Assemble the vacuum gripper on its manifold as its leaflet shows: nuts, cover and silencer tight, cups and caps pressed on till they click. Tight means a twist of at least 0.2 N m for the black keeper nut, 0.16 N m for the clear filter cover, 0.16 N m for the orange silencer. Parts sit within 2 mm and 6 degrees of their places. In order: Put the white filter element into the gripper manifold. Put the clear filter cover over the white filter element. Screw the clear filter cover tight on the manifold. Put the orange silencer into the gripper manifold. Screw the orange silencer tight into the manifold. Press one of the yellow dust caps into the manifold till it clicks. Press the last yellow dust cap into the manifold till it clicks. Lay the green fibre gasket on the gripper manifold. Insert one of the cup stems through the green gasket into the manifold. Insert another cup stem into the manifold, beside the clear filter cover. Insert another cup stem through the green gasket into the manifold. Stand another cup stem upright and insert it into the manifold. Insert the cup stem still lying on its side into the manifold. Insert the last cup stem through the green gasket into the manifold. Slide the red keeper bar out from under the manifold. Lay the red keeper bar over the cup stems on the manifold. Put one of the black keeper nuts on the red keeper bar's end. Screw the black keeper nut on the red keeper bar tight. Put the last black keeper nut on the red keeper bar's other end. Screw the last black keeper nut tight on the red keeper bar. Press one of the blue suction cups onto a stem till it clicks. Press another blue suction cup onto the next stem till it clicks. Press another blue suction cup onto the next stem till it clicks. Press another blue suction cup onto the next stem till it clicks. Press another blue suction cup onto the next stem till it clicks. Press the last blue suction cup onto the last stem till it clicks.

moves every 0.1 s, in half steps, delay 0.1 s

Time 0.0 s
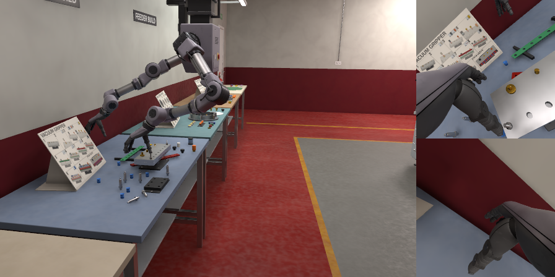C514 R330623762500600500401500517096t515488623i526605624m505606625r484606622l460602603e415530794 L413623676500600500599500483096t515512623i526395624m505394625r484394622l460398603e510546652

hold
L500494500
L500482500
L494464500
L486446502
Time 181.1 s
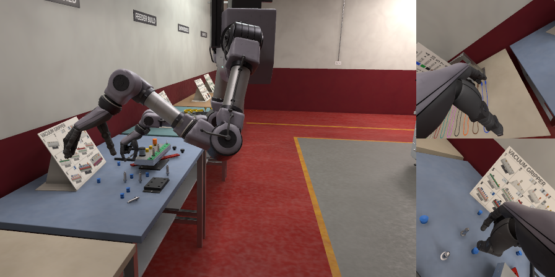C514 R405626652500600500401500487012t515527625i522565626m505543574r489540566l473538560e508577649 L417570488500600500600500509096t515512623i526395624m505394625r484394622l460398603e511564493

R488522481
hold
hold
hold
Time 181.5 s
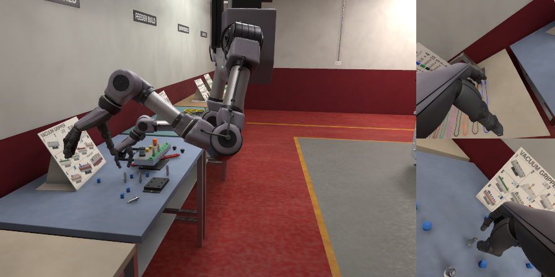C514 R400632644501600500402501483012t515527625i522565626m505543574r489540566l473538560e504576644 L417570488500600500600500509096t515512623i526395624m505394625r484394622l460398603e511563493

R501508501
R500518503
R499532501
R499540501
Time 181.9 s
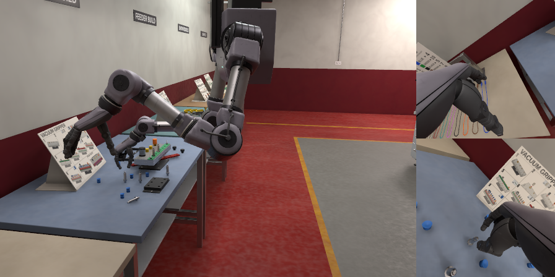C514 R401633644501600500402501483012t515527625i522565626m505543574r489540566l473538560e504576644 L417570488500600500600500509096t515512623i526395624m505394625r484394622l460398603e511563493

R499546501
R499542501t500503500i500496500
R499532501t500507500i499493500
R500522500
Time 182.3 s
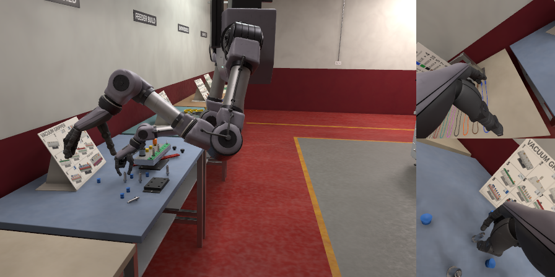C514 R400642644501600500402501483012t515528625i522565626m505543574r489540566l473538560e502576645 L417570488500600500600500509096t515512623i526395624m505394625r484394622l460398603e511563493

R503512500t500506499i499493499
R500504500t500506499i499493499
Rt500505500i499494500
Rt501503499i500497499
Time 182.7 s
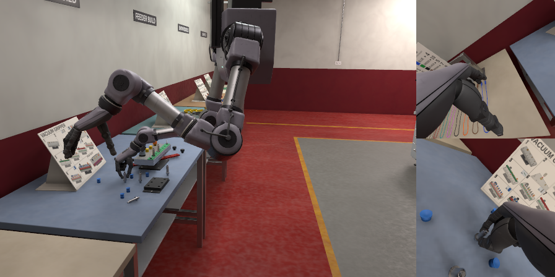C514 R400645644501600500402501483001t515534624i521557626m505543574r489540566l473538560e501576645 L417570488500600500600500509096t515512623i526395624m505394625r484394622l460398603e511563493

Rt502506498i500493497m500500497r500500498l500500498
Rt501509497i499491496r500500497
Rt500508498i499492497m500500497r500500497l500500497
R501498501t499496501i500503501m500500499r500500499l500500499
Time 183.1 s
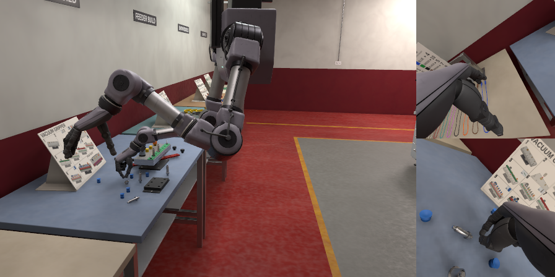C514 R400645644500600500402501483000t516540623i521551624m505544572r489540564l473538558e501576645 L417570488500600500600500509096t515512623i526395624m505394625r484394622l460398603e511563493

R503490503t500499501i500501501m500500503r500500503l500500502
R508476512t500502501i500499501
R516456529
R527436552t500504500
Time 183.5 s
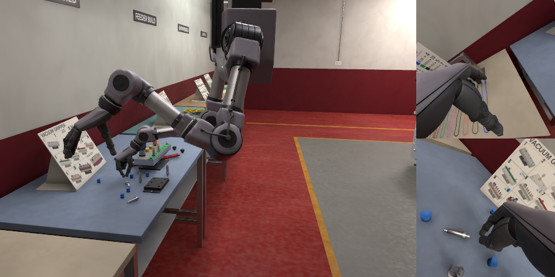C514 R401643645500600500402500483000t515539624i521552626m505543574r489540566l473538559e503576645 L417570488500600500600500509096t515512623i526395624m505394625r484394622l460398603e511563493

R538420569t501505498i500494498m500500499r500500499
R543412580t501509497i499490496m500500497r500500497l500500498
R547408587t501505498i500494498
R550408590500500500500m500500497r500500497l500500497
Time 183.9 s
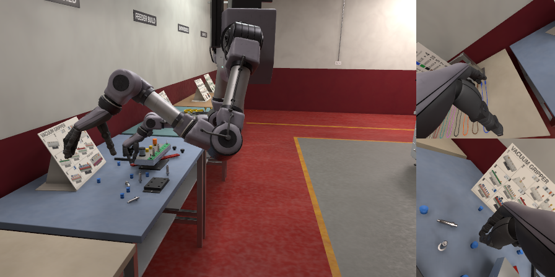C514 R407630656500600500401500483000t515541624i521551626m505544574r489540566l473538559e512577658 L417570488500600500600500509096t515512623i526395624m505394625r484394622l460398603e511563493

R549408589m500500497r500500497
R550416588m500500497l500500498
R546440586t501504499r500501498l500501498
R545476582
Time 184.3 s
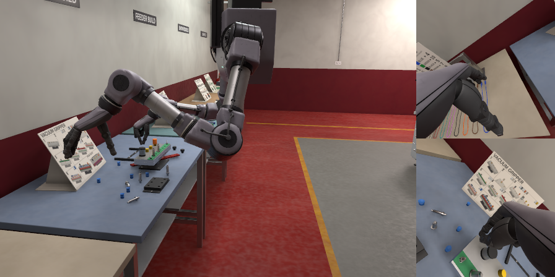C514 R418609676499600501401500483000t514541624i521550626m505544569r489540561l473538556e523568687 L417570488500600500600500509096t515512623i526395624m505394625r484394622l460398603e511563493

R541524572i500496499
R538560566
R531578556
R524572543499498501500t501503499i500499499m500500501r500500501l500500501
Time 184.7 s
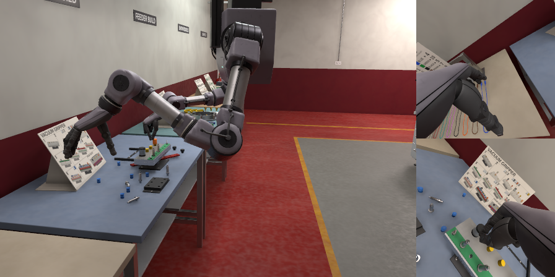C514 R427611691500600500401500483000t514540624i521549625m505544568r488541560l473539555e530551709 L417570488500600500600500509096t515512623i526395624m505394625r484394622l460398603e511563493

R514552526m500500502r500499502l500499502
R507530513r500499503
R500512503t501503499i500502500m500500503r500499503l500499502
R500504500m500500503l500500502
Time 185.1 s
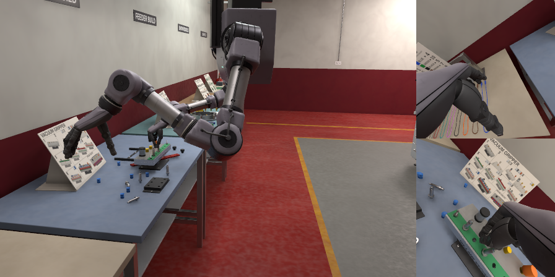C514 R430622698500600500402500482000t514539625i521548625m505543570r489541562l473538556e532552708 L417570488500600500600500509096t515512623i526395624m505394625r484394622l460398603e511563493

Rr500500502l500500502
hold
Rm500500501
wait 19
Rt500503499
hold
hold
Rt501503499
hold
hold
Rm500500499
Rt501504499i500501500
Rr500500499
hold
Ri500502500
hold
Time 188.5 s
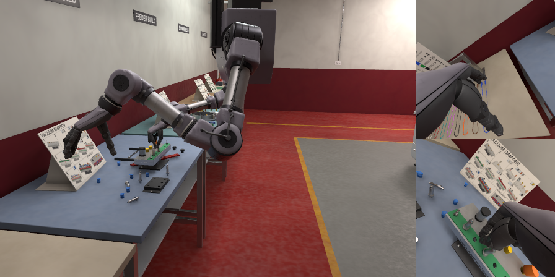C514 R430623698500600500402500482000t513539624i521548625m505543573r489540564l473538559e532552707 L417570488500600500600500509096t515512623i526395624m505394625r484394622l460398603e511563493

Rt501503499
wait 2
Rt501504499
Rl500500499
hold
Rm500500499
R500500500500502500500t500502499i500503501
R500500500500504500500t501496500i501509502m500500501r500500501l500500501
R500500500500504500500t501489500i502516502m500500502l500500502
R500500500500504500500t501486500i502516500r500500502
R500500500500504500500i501513499
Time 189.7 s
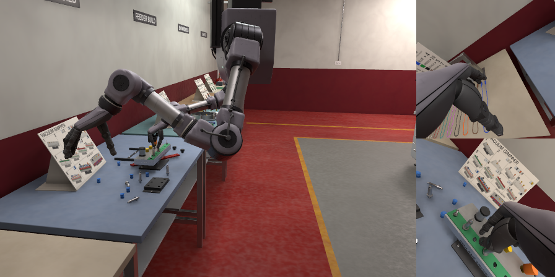C514 R430623698500600500401500484003t514533624i521558627m505543573r489540565l473538559e533552707 L417570488500600500600500509096t515512623i526395624m505394625r484394622l460398603e511563493

R500500500500506500500t500495500i501507499
Rt500499500i500502500
R500500500500504500500
R500496497500504500500
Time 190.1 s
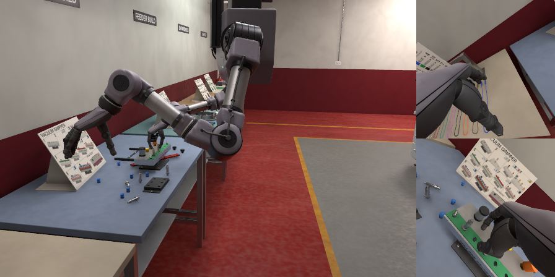C514 R430623698500600500401500487015t514526624i522567626m505543574r489540566l473538560e533553706 L417570488500600500600500509096t515512623i526395624m505394625r484394622l460398603e511563493

R499490490t501501500
R495480477501498499500
R490466454501494499500t501501500i500499499
R485466429500490500500
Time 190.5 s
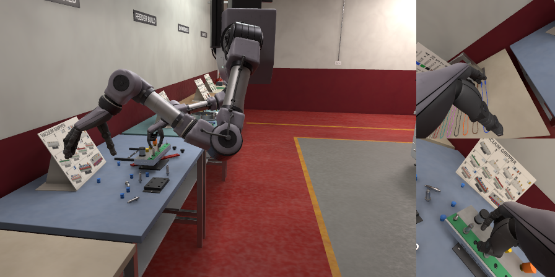C514 R430620695500600500401500488014t515526624i522567626m505543574r489540566l473538560e533554705 L417570488500600500600500509096t515512623i526395624m505394625r484394622l460398603e511563493

R481478405500488500500i500499500
R477500389500486500500
R473522379500484500500
R472538378500484500500
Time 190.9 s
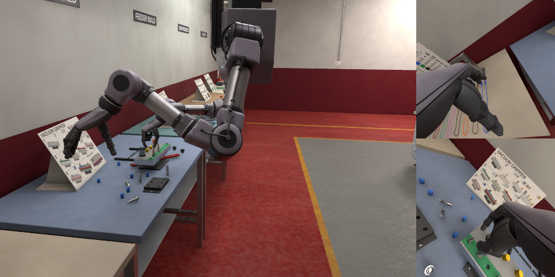C514 R426616678500600500402500481013t515527624i522566626m505543574r489540566l473538560e531565690 L417570488500600500600500509096t515512623i526395624m505394625r484394622l460398603e511564493

R472546378500484500500
R476546388500486500500
R481546405501488499500
R488540432501492499500
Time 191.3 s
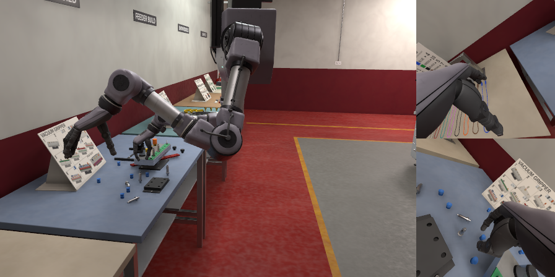C514 R420626651500600500405500469013t515527624i522565626m505543574r489540566l473538560e524577658 L417570488500600500600500509096t515512623i526395624m505394625r484394622l460398603e511564493

R491528462500494500500
R498516486
hold
hold
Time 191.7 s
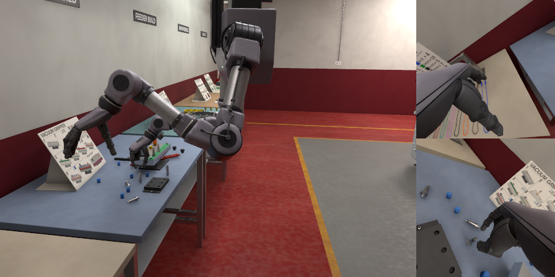C514 R419632643500600501406500465013t515527624i522565626m505543574r489540566l473538560e521577647 L417570488500600500600500509096t515512623i526395624m505394625r484394622l460398603e511563493

hold
R499500501
R499504501
R499510501
R500522500
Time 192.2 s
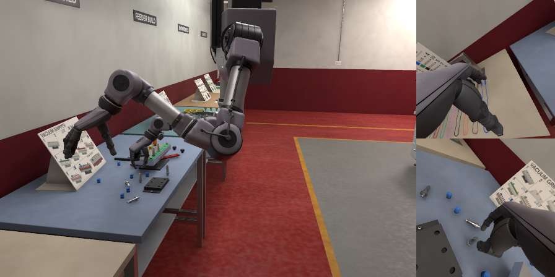C514 R419632643500600501406500466013t515527624i522565626m505543574r489540566l473538560e521577647 L417570488500600500600500509096t515512623i526395624m505394625r484394622l460398603e511563493

R501534501
R501542501
R500546503
R500542500t500502500i500497500
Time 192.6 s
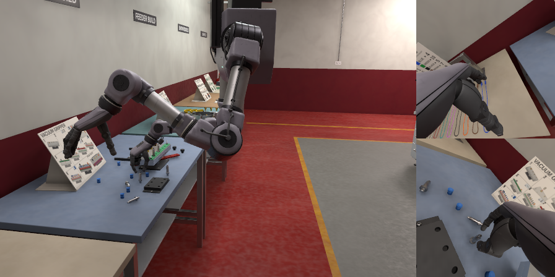C514 R419637644500600501406500466013t515527624i522565626m505543574r489540566l473538560e520577648 L417570488500600500600500509096t515512623i526395624m505394625r484394622l460398603e511563493

R500530500t500504500i500495500
R499516499i500495500
R500508500t500504500i500494500
Rt500503500i500494500
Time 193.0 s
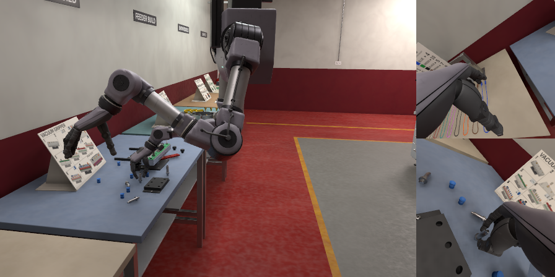C514 R419645644500600501406501466009t515529624i522562626m505543574r489540566l473538560e519577648 L417570488500600500600500509096t515512623i526395624m505394625r484394622l460398603e511563493

Rt500503500i500494500
Rt500503500i500494499
Rt500501500i500497499
Rt500505499i499494498m500500499r500500499l500500499
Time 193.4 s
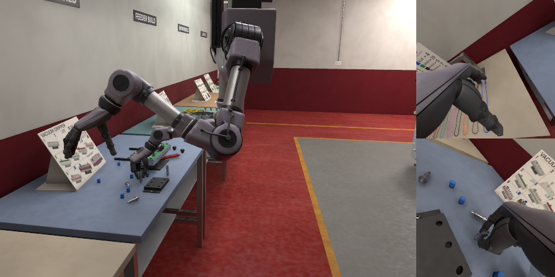C514 R419645644500600501406500466003t515532624i521556626m505543574r489540566l473538560e519577648 L417570488500600500600500509096t515512623i526395624m505394625r484394622l460398603e511563493

R501496501t501509497i499492496m500500497r500500497l500500497
R503488506i499492497
R511474517500502500500t502509498i499491497m500500497r500500497
R522456537500504500500m500500497r500500497l500500498
